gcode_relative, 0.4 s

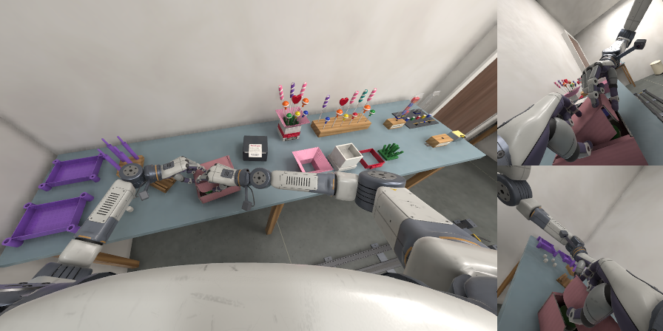R 432 159 111, 11 62 -78, 14 76 63, 36, tips 15 12 124, 14 82 125, 6 44 74, -10 40 66, -21 40 59. L 486 203 96, 13 -62 -77, -41 67 -62, 32, tips 14 -14 124, 15 -79 126, 7 -44 75, -10 -40 66, -22 -39 59. Base. Head 0 54. Camera 121 -1 668, 59 0 -81, 0 -100 0

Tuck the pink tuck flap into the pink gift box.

T1 G91 G1 X3.8 Y-2.1 Z-11.6 A-6.8 B0.8 C-3.7 S21.9
T1 M100 (thumb) -0.3 2.1 0.0
T1 M100 (index) 0.4 -2.8 0.8
T2 G91 G1 X0.0 Y0.0 Z0.0 A0.0 B0.0 C0.0 S39.3
T2 M100 (thumb) 1.1 0.8 0.6
